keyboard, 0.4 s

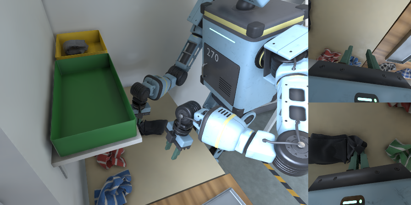R -79 724 675, -11 99 -5, -93 -12 -34, 7. L 78 643 445, -23 97 -11, 44 0 -90, 41. Base. Camera 1553, 1 65 76, 100 -1 0

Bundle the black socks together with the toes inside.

R> d24 r18 w7 k2 j5 x1
